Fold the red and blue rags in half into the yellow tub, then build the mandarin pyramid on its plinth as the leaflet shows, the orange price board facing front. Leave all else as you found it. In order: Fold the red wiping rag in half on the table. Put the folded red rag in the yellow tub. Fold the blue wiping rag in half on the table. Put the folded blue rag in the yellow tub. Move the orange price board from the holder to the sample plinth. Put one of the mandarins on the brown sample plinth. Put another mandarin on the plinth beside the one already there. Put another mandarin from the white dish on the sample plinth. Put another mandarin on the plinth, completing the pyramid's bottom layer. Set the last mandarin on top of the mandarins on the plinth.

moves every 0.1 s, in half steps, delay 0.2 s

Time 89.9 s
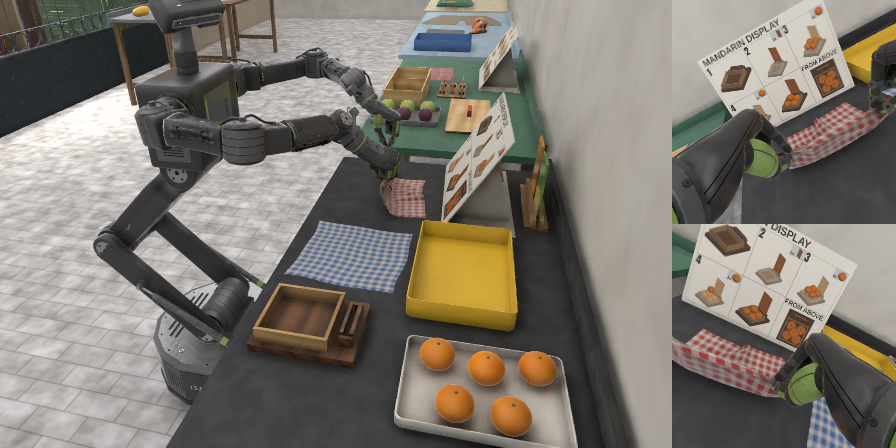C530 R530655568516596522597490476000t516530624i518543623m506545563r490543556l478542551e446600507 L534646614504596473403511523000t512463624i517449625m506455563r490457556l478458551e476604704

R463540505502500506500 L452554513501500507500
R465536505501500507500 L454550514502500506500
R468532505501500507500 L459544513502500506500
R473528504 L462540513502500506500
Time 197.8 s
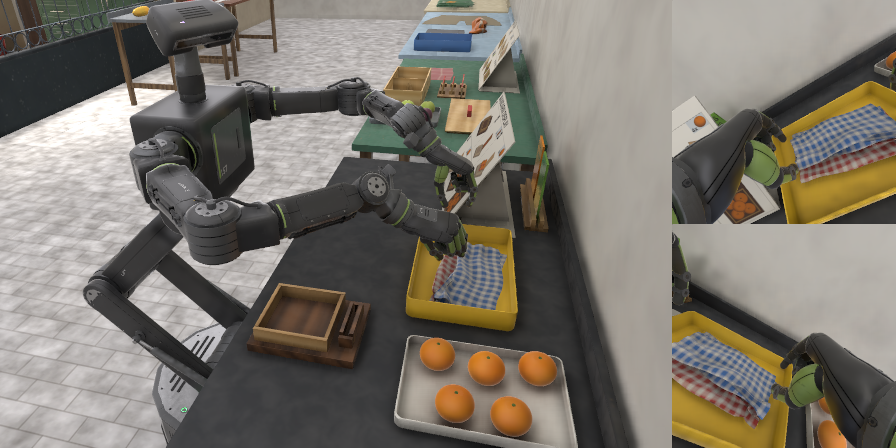C530 R553646464534594510592469477015t515526624i515568625m507543575r490540566l478539559e447606426 L567640511509597480404514524024t515480624i515426625m506457574r490460566l478461560e508603599

R437440492494506502500 L450452533506494498500e495466532
R428436491494506502500 L444450543507494499500e493460536
R423436488494506502500 L444454548506494501500
R421440482494506502500 L446458557506494501500
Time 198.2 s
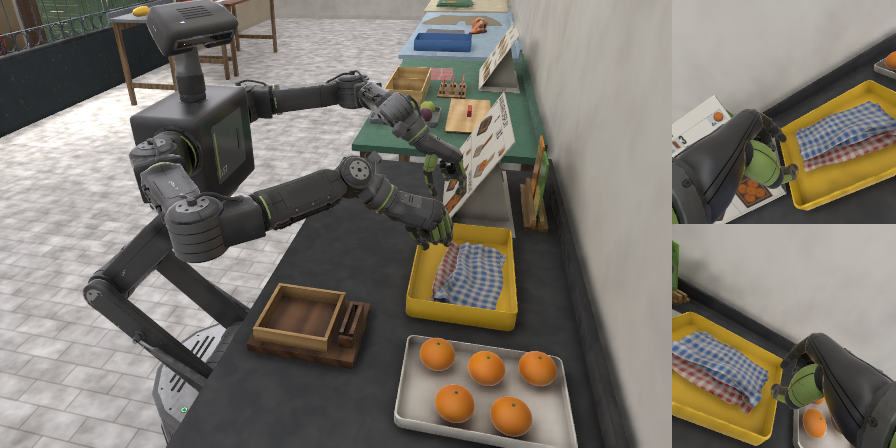C530 R543637462533594506592469475015t515526624i515568625m507543575r490540566l478539559e440602422 L559633516511598483403515521024t515480624i515426625m506457574r490460566l478461560e507598604

R418448479495506504500 L448462566506492501500
R417454477495506504500 L449468577506492501500
R416458473494506502500 L451474583506492501500
R418464471494508502500 L455480588506494501500
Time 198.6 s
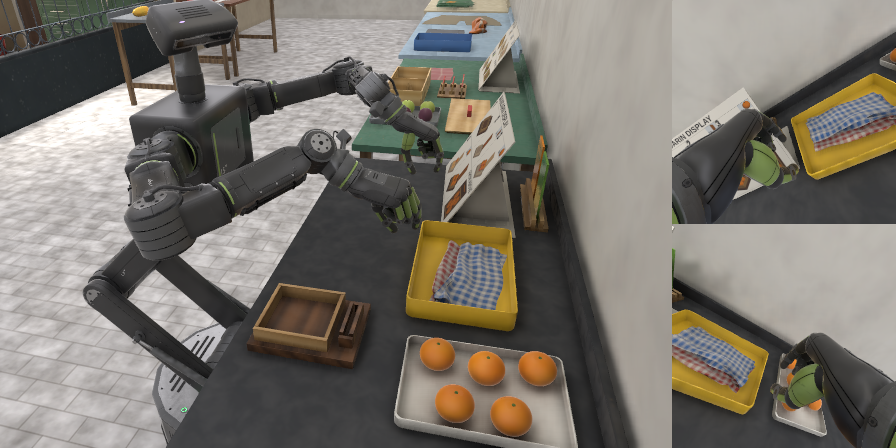C530 R526624457533595500591469472015t515526624i515568625m507543575r490540566l478539559e427598417 L547624528512598487402514517024t515480624i515426625m506457574r490460566l478461560e505592615

R419468470495508504500 L457482589506494501500e470486571
R419470470497506503500 L458482591507492502500
R418470469497506503500 L458482591507492502500
R418472469495508504500 L458484591506492501500
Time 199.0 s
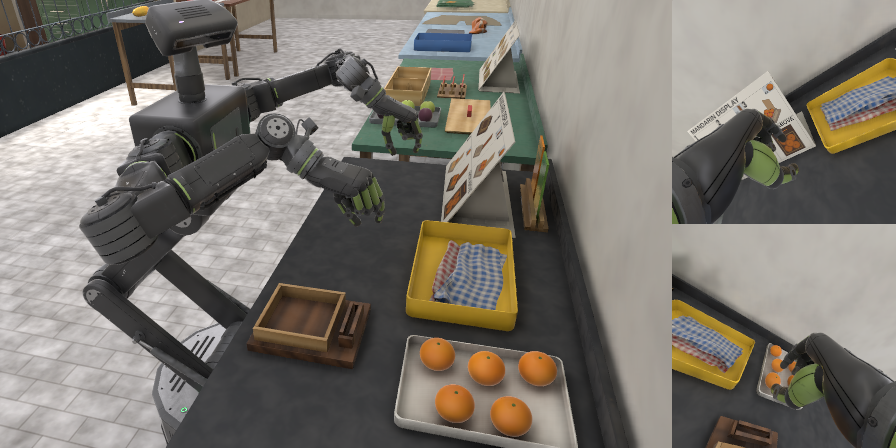C530 R509616450531595495589469468015t515526624i515568625m507543575r490540566l478539559e412597414 L537620547514599492402515512024t515480624i515426625m506457574r490460566l478461560e499590630

R419472470495506504500 L458484591506492501500
R423470472497506503500 L460484587504494502500
R430474474497506503500 L463486579504494502500
R447480479497504503500 L471488560
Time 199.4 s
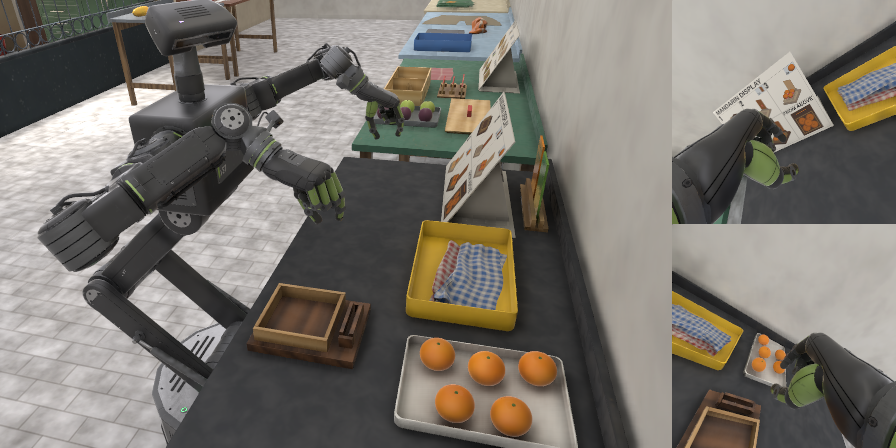C530 R491610443530595491588469464015t515526624i515568625m507543575r490540566l478539559e397600413 L528616567514599496401514506024t515480624i515426625m506457574r490460566l478461560e490590645

R465486485 L482492541503496500500
R484492493498502501500 L492496519503498500500
L499498506
hold
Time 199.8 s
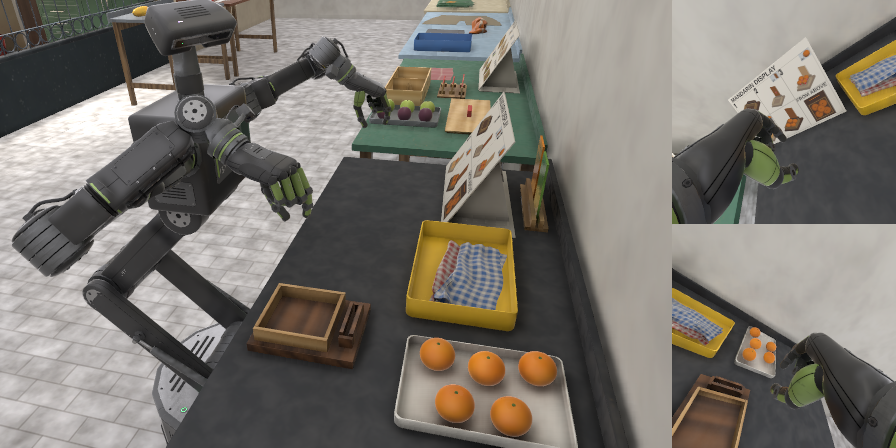C530 R479605438529595488587469462015t515526624i515568625m507543575r490540566l478539559e387603414 L521614580514599499401514503024t515480624i515426625m506457574r490460566l478461560e482591655

hold
hold
hold
hold
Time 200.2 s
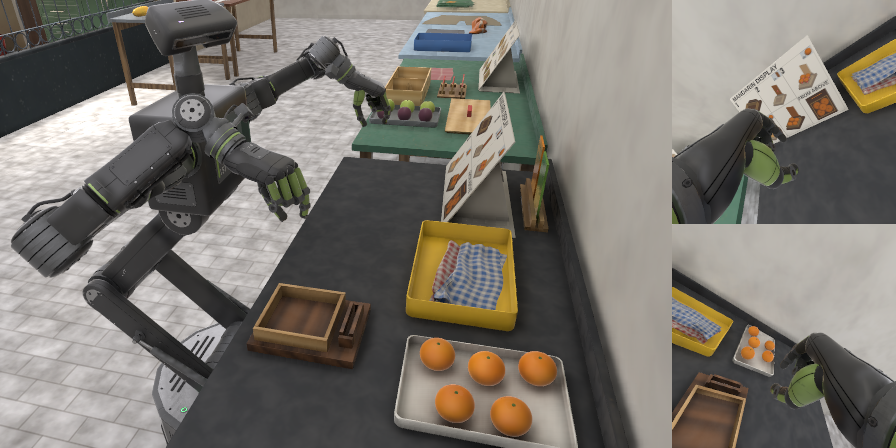C530 R478605437528595487587469462015t515526624i515568625m507543575r490540566l478539559e387603414 L521614581514599500401514503024t515480624i515426625m506457574r490460566l478461560e481591656

L500500500
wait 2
L500500503
hold
Lt500501501i500498501m500500501
Lt500508502i501490502m499499512r500501505l501501501
Lt500518502i502484502m498490532r499498526l501503514
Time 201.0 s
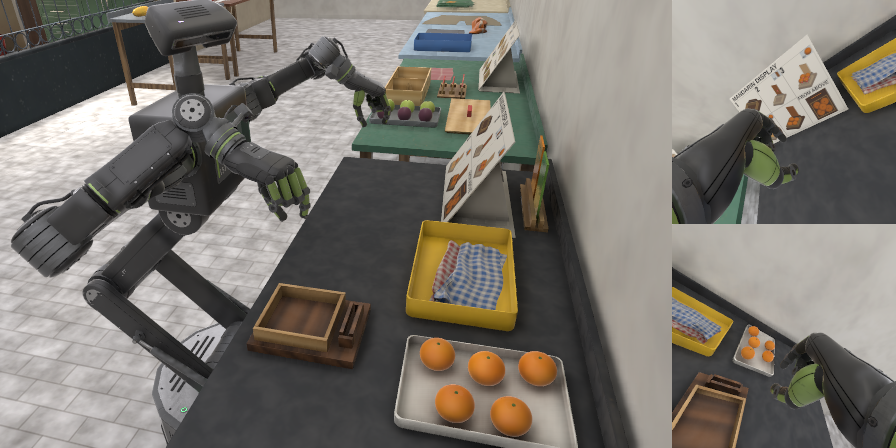C530 R478605437528595487587469462015t515526624i515568625m507543575r490540566l478539559e387603414 L521614581514599500401514503024t515480624i515426625m506457574r490460566l478461560e481591656

R498498501 Lt500526499i504476499m498462546r497471551l499490538
Lt500523497i504480498m498441536r496443548l494456546
Li504486497m500449517r498444527l492435526
Lm500476501r500462505l492447502
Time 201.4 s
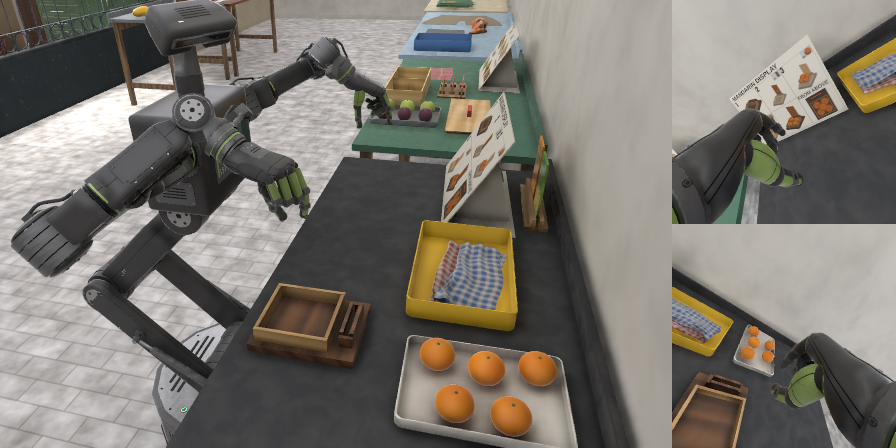C530 R478605437528595487587469462015t515526624i515568625m507543575r490540566l478539559e387603414 L521614581514599500401514503057t515499626i517408627m504445609r489457596l480463578e481591656

Lm500491499r501482498l499477494
Ll501493496
R500496500 L500496500l501497498e497488500
R500486500e500486500 L500484500e497480500
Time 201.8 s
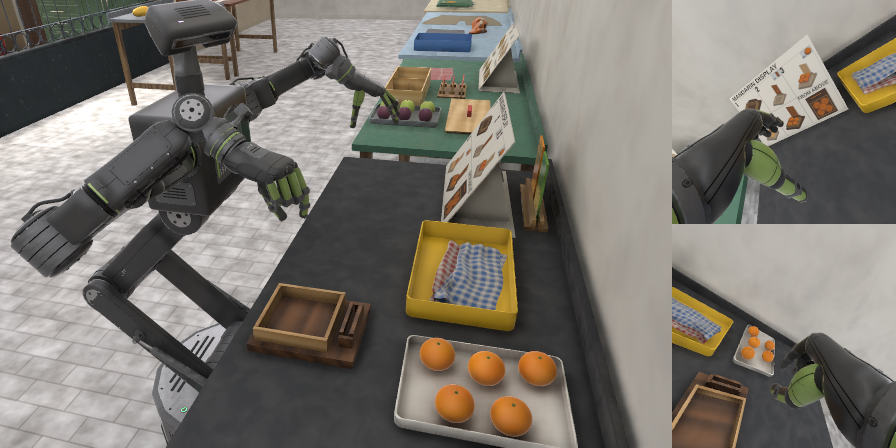C530 R478605437528595487587469462015t515526624i515568625m507543575r490540566l478539559e387603414 L521614581514599500401514503096t515512623i521394624m504397625r487397623l471398604e481591656

R500470503e500472500 L498470501e500472500
R500456503e503460500 L498458501e500462500
R500448503e504454499 L501448502e500454500
R498446501e504454499 L501448502e502454499
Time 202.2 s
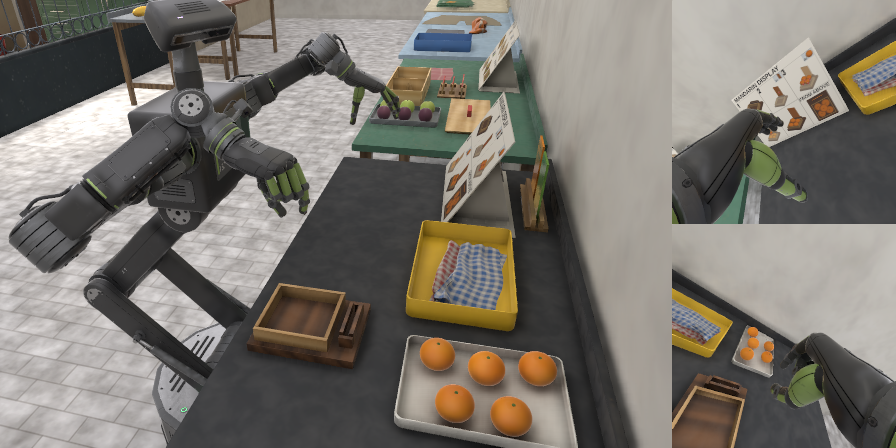C530 R478602437528595487587469462015t515526624i515568625m507543575r490540566l478539559e387600414 L521611581514599500401514503096t515512623i521394624m504394625r488394622l472396602e481588656

R500452500e502456499 L498454501e500456500
R500458500e500458500 L498456501e500458500
R498458501e500458500 L498458501e500458500
R498458501e500458500 L498458501e500458500
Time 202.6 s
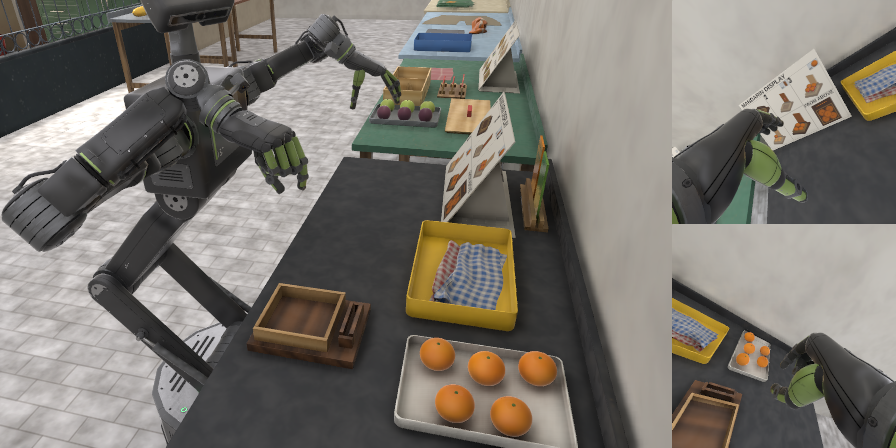C530 R478591437528595487587469462015t515526624i515568625m507543575r490540566l478539559e388590414 L521600581514599500401514503096t515512623i521394624m504394625r488394622l472396602e481577656

R498456501e500458500 L500456503e500458500
R498456501e500458500 L501456502e500458500
R498460501e498458501 L498460501e500460500
R498468501e493462501 L498470501e500462503
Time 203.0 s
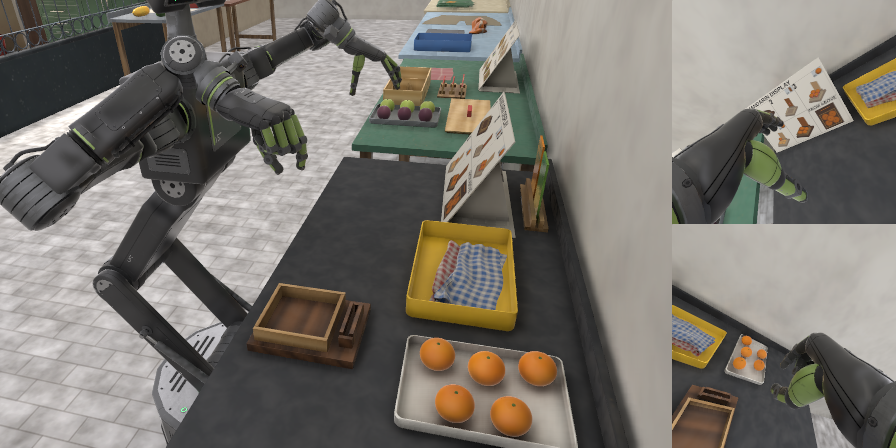C530 R478582437528595487587469462015t515526624i515568625m507543575r490540566l478539559e388580414 L521590581514599500401514503096t515512623i521394624m504394625r488394622l472396602e481568656

R498482501e494476502 L498484501e498476501
hold
hold
hold
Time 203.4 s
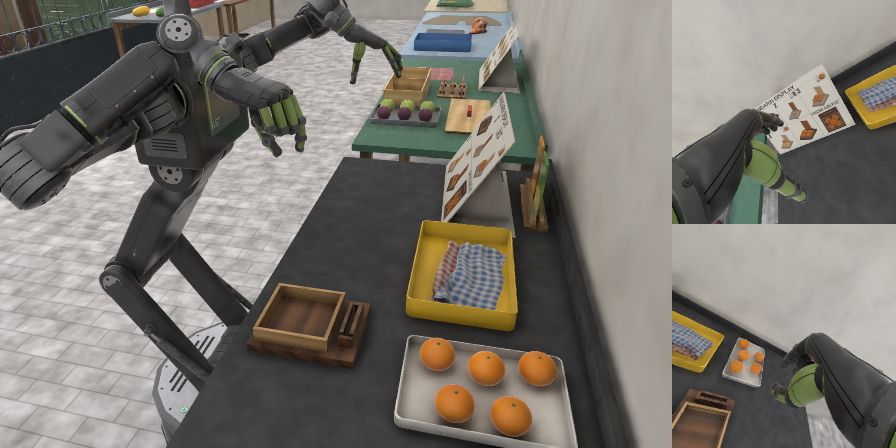C530 R478575437528595487587469461015t515526624i515568625m507543575r490540566l478539559e387573414 L522584581514599500401514503096t515512623i521394624m504394625r488394622l472396602e481560656

hold
hold
B500502497
B499506488
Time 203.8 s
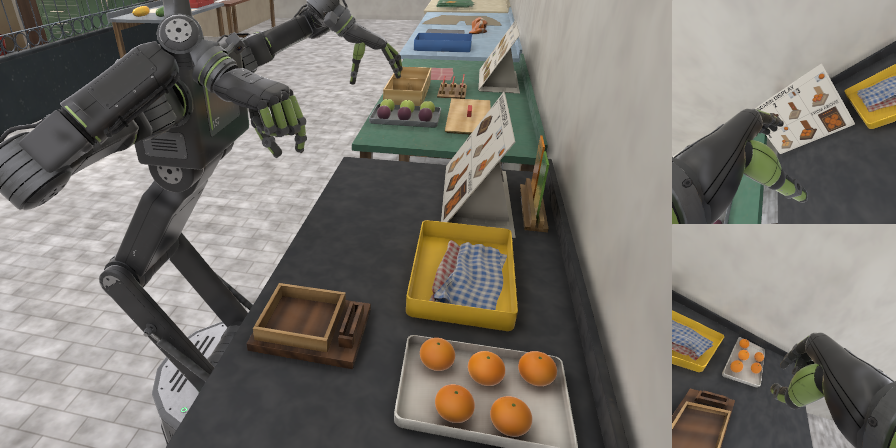C530 R478575437528595487587469462015t515526624i515568625m507543575r490540566l478539559e387573414 L521584581514599500401514503096t515512623i521394624m504394625r488394622l472396602e481561656

B497512476
B496519465
B495525455
B494530446
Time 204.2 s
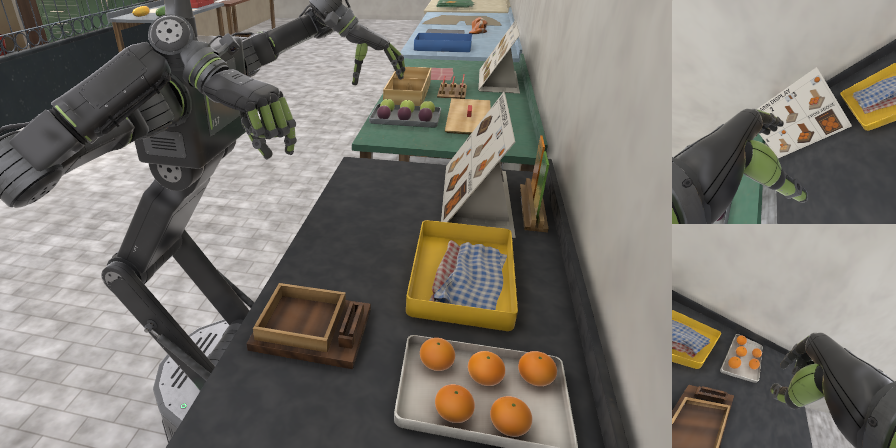C530 R473576436527595486585469457015t515526624i515568625m507543575r490540566l478539559e382573418 L523584578514599499401514508096t515512623i521394624m504394625r488394622l472396602e485561656

B494534438
B494537431
B493539427
B493541424
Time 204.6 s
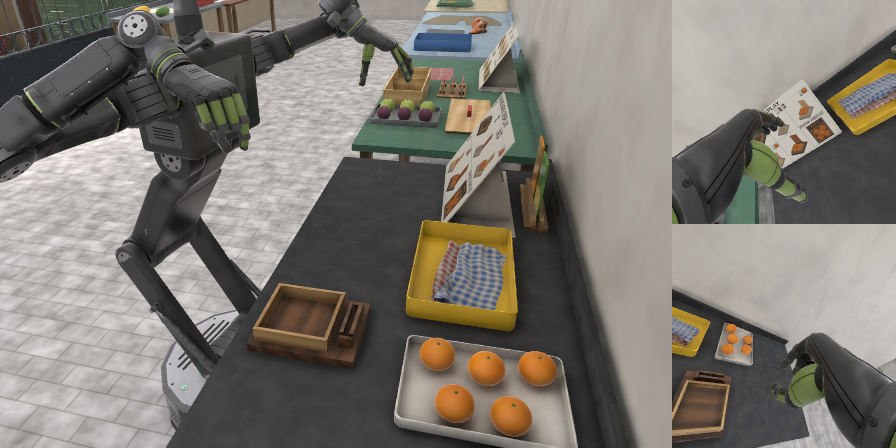C530 R454575441525595481576469443015t515526624i515568625m507543575r490540566l478539559e363573436 L528584572514599497404514525096t515512623i521394624m504394625r488394622l472396602e502561655

B493541423
B494541425
B494539428
B494536433
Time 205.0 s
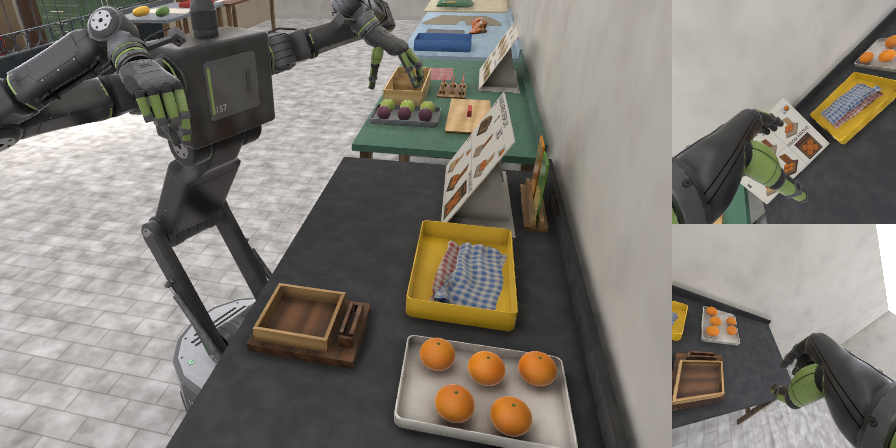C530 R429575451520595476561469427015t515526624i515568625m507543575r490540566l478539559e340573467 L532584561512599494413514547096t515512623i521394624m504394625r488394622l472396602e527560647

B494532439
B495528448
B495523457
B496518467
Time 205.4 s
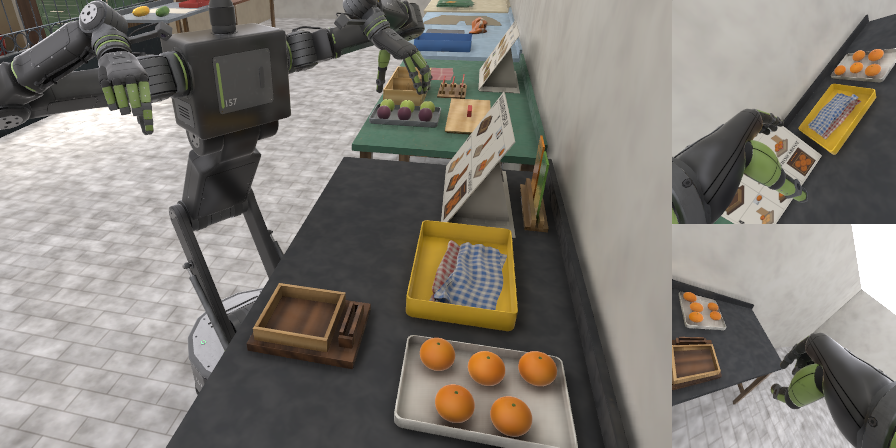C530 R412575464514595472545469416015t515526624i515568625m507543575r490540566l478539559e327573498 L534584551511599491424514563096t515512623i521394624m504394625r488394622l472396602e546560636

B498512479
B499505491
R497500497
hold
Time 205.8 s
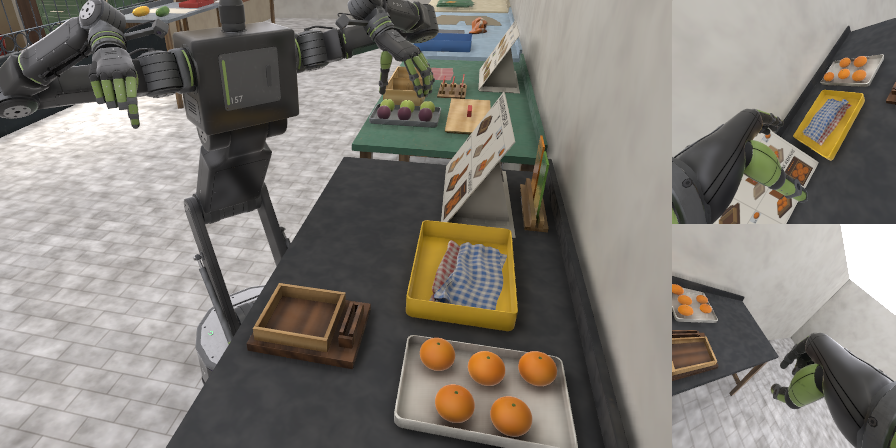C530 R405575471512595471538469413015t515526624i515568625m507543575r490540566l478539559e322573515 L535584547510599490430514570096t515512623i521394624m504394625r488394622l472396602e556560629

hold
hold
hold
L522500511500498500500t500497501i500505501m500504500r500504500l500502502
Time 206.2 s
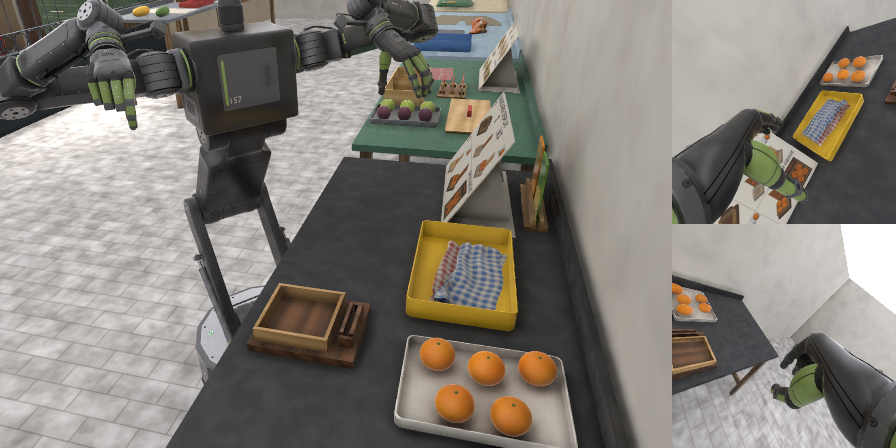C530 R405575470512595472538469413015t515526624i515568625m507543575r490540566l478539559e322573516 L534584546510599490430514570096t515512623i521394624m504394625r488394622l472396602e556561629

L544502519501494502500t500488501i500516501m500512500r500512500l501509505
L565504530501490504500t500489501i500515501m500512500r500512500
L583506536501486504500t500487500i500512500m500512500r500512500l501510504
L593508538503486503500t500489500i500512500m500512500r500512500l500511503
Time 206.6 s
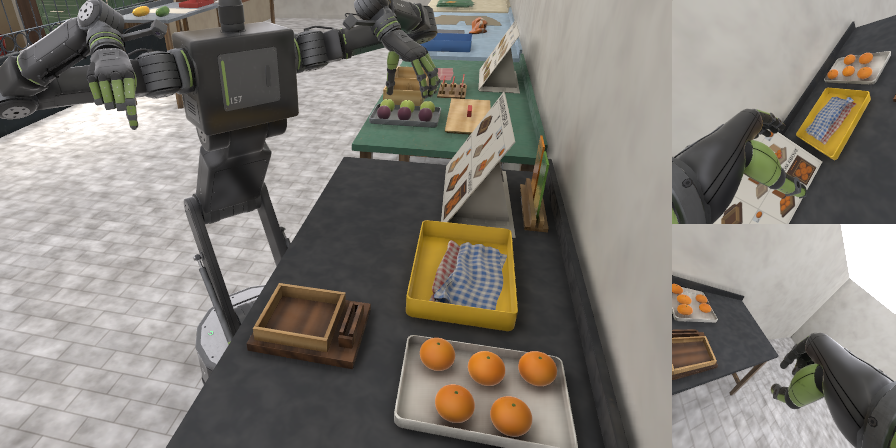C530 R405575470512595472538469413015t515526624i515568625m507543575r490540566l478539559e322573516 L540585549509599491428513568086t515504625i521406625m504402625r488402622l472401605e556562632

L595508541503486503500t500488500i500512500m500512500r500512500
L595508541503486503500t500487500i500512500m500512500r500512500l500515501
L594506540503486503500t500489500i500512500m500512500r500512500l500513500
L596506538503486503500t500490500i500510500m500512500r500512500l500511500
